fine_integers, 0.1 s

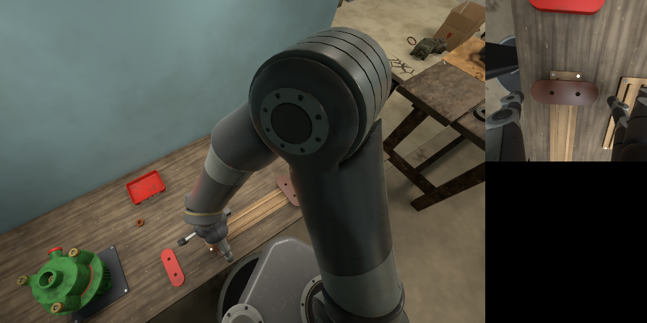R 105 355 55, 0 1 -100, 48 88 1, 152, tips 0 -92 176, 30 125 157, 0 90 178, -30 124 157. Base. Head 29 60. Camera -2 190 846, 44 24 -87, 49 -87 0
10489,35466,5534,-7713,-30443,-127,15230,0,-9181,17604,3034,12467,15707,0,8952,17823,-3034,12438,15734,0,0,0,5070,10489

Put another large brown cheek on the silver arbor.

10403,35428,3765,-7697,-30458,-168,15230,0,-9169,17611,3034,12483,15712,0,8938,17841,-3034,12471,15723,1,0,1,5067,10488
